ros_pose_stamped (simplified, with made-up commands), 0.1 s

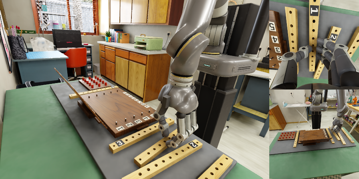R 507 250 53, 0 -1 -100, -22 97 -1, 13, tips 0 -19 175, 30 17 178, 0 17 178, -30 17 178. Camera 817 528 362, -47 -80 -37, -87 49 6
pose: {position: {x: 0.5069, y: 0.2504, z: 0.0534}, orientation: {x: 0.112, y: -0.994, z: 0.003, w: 0.001}}
gripper: {position: 0.0126}
thumb: {thumb_x: 0.0000, thumb_y: -0.0189, thumb_z: 0.1754}
index: {index_x: 0.0303, index_y: 0.0172, index_z: 0.1780}
middle: {middle_x: 0.0000, middle_y: 0.0170, middle_z: 0.1777}
ring: {ring_x: -0.0303, ring_y: 0.0173, ring_z: 0.1778}

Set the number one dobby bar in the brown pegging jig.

pose: {position: {x: 0.5066, y: 0.2504, z: 0.0505}, orientation: {x: 0.112, y: -0.994, z: 0.002, w: 0.000}}
thumb: {thumb_x: 0.0000, thumb_y: -0.0188, thumb_z: 0.1755}
index: {index_x: 0.0303, index_y: 0.0173, index_z: 0.1780}
middle: {middle_x: 0.0000, middle_y: 0.0168, middle_z: 0.1778}
ring: {ring_x: -0.0303, ring_y: 0.0171, ring_z: 0.1776}
